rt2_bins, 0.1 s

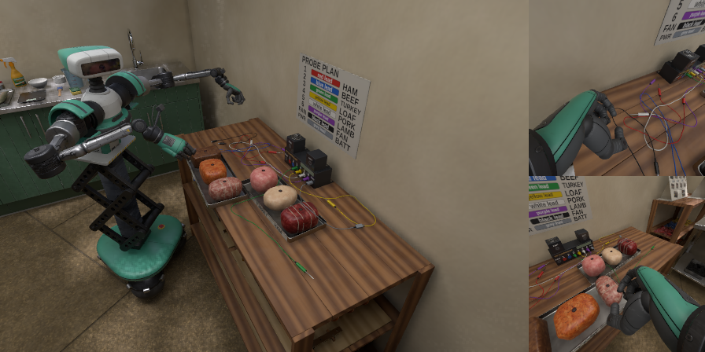R 540 -215 241, 18 56 -81, 94 -35 -3, 11, tips 17 28 106, 17 66 108, 6 44 74, -10 40 66, -21 39 60. L 573 423 188, 15 -58 -80, -88 -44 16, 11, tips 18 -28 106, 17 -66 108, 6 -43 74, -10 -40 66, -22 -39 59. Base. Camera 1046 -1260 905, -15 81 -57, 98 18 0

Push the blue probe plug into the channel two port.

0 128 128 128 128 128 128 224 128 128 128 128 128 128 128 128 128 128 128 128 128 128 128 123 120 124 131 125 114 224 128 128 128 128 128 128 128 128 128 128 128 128 128 128 128 128 128 128
